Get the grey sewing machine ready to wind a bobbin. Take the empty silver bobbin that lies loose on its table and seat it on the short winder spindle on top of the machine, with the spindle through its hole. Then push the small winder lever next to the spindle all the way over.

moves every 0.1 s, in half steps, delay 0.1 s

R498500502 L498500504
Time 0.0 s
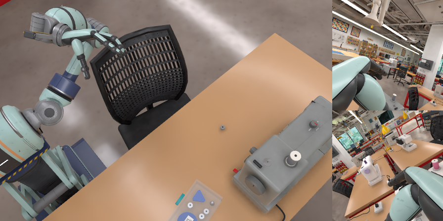C561 R362687292585548520520506402096t515488623i521606624m504606625r487607622e267694251 L442667379550546427415541467096t515512623i521394624m504394625r487393622e410719459

Lm500502500
Li498500500m500519499r500511501
R498498504 Li496500500m500544485r500542494
Li495500500m502556462r502564467
Lm502542456r503552448
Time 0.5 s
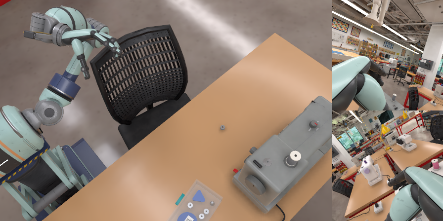C561 R362687292585548520520506402096t515488623i521606624m504606625r487607622e267694251 L442667379550546427415541467086t515512623i518395624m504427618r487421620e410719459

Li498500500m502518468r503525455
Lm501504486r501503475
Lm500501494r500500492
Li499500500m500500496r500499496
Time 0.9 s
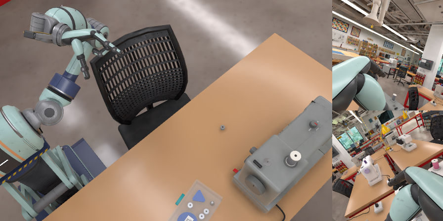C561 R362687292585548520520506402096t515488623i521606624m504606625r487607622e267694251 L442667379550546427415541467072t515512623i516395624m506456578r490460569e410719459

L510508503t500497501i500504501m500500497
L526520504500500502500t500493501i500507501
L546536506500498504500t500490501i500510501
L561550510499496506500t500489500i500510500
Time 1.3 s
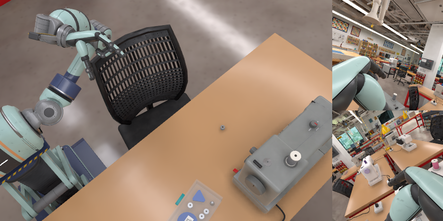C561 R362687292585548520520506402096t515488623i521606624m504606625r487607622e267694251 L445670379550546427415540467064t515507624i515401625m506456575r490459566e413721458

L571562515501496508500t500489500i500510500
L577572517501496508500t500489500i500510500
L577576515501494510500t500489500i500510500
Re507512489 L575580513501494510500t500494500i500506500e581602403
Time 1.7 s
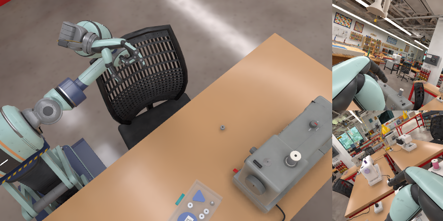C561 R362687293585548520520506402096t515488623i521606624m504606625r487607622e267694251 L461683382549549428413536465044t515494624i515414625m506456575r490459566e428737449

L573584515503494510500t500495500i500505500e550602422
L570586521503492512500t499500500i500501500e520594454
L568584525503492512500t500492500i500509500m500500498r500500499e502584474
L566586526503492512500t499500500i500502500m500500499r500501500e491580487
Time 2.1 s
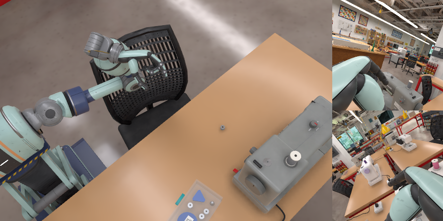C561 R362687292585548520520507402096t515488623i521606624m504606625r487607622e267694251 L476701384548554430412529462036t515489624i515419625m506456575r490459566e440759432

L566588524501492512500t501500500e487580485
L564588522501492512500t500501500m500500501r500500501e486574481
L560590520503492512500
L558592520503494512500
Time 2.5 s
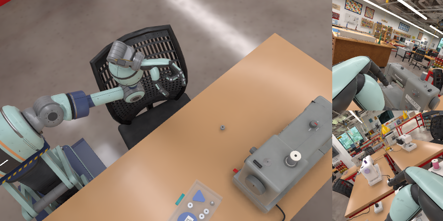C561 R362687292585548520520506402096t515488623i521606624m504606625r487607622e267694251 L490719389546558433412521458033t515487624i515421625m506456574r490460566e438776428

L556592521501494512500t500499500
L554594521501494512500
L552594519501492510500
L550594519501492510500
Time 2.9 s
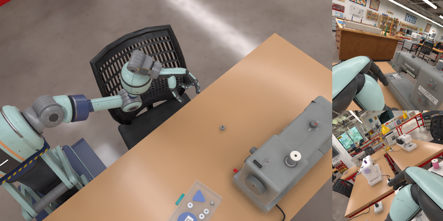C561 R362687292585548520520506402096t515488623i521606624m504606625r487607622e267694251 L502739393543563435412514455032t515486624i515421625m506456574r490460567e434789424

L548596519501494510500
L547598516501494510500e474538494
L545600514501494510500
L543600514501494510500
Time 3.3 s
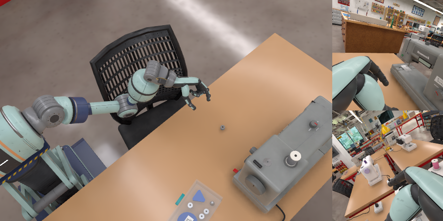C561 R362687292585548520520506402096t515488623i521606624m504606625r487607622e267694251 L514763397541567438413507450032t515486624i515421625m506456574r490460567e426801422

L539602512501496510500
L537602508501496508500
L533598507501496508500
L530592505501496506500
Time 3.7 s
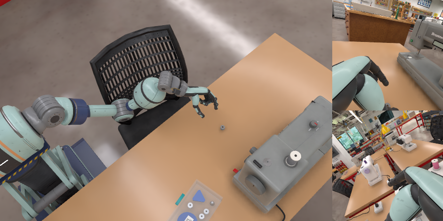C561 R362687292585548520520506402096t515488623i521606624m504606625r487607622e267694251 L522782398538570439414502448032t515486624i515421625m506456574r490460567e422806420

L522580500
L516568500
L512554499
L508542499
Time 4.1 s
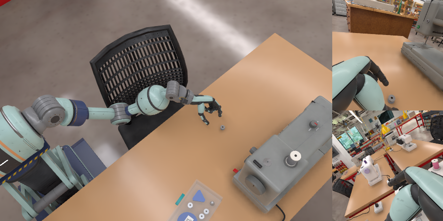C561 R362687292585548520520506402096t515488623i521606624m504606625r487607622e267694251 L527798398537571440415500447032t515486624i515421625m506456574r490460567e418811418

L504526498
hold
L500500502
hold
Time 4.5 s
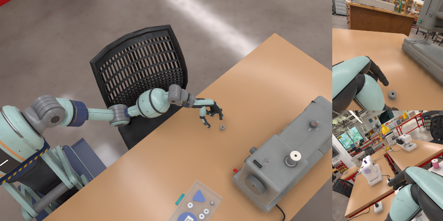C561 R362687292585548520520506402096t515488623i521606624m504606625r487607622e267694251 L528803398538571440415500447032t515486624i515421625m506456574r490460567e417813417

hold
hold
hold
L496496504
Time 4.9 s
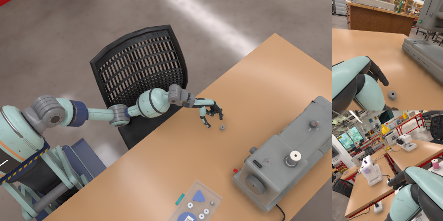C561 R362687292585548520520506402096t515488623i521606624m504606625r487607622e267694251 L528803398538571440415500447032t515486624i515421625m506456574r490460567e417813417

hold
hold
hold
L508508501t500498500i500502500
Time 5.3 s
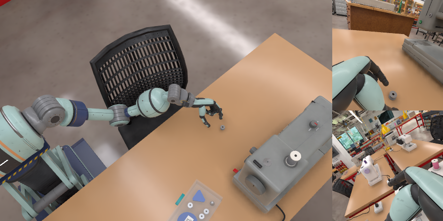C561 R362687292585548520520506402096t515488623i521606624m504606625r487607622e267694251 L528803398538571440415501447032t515486624i515421625m506456574r490460567e417813417

L520516498t500495500i500505500e517488494
L528524497
L529528495t500495500i500504500
L525532492t500496500i500504500
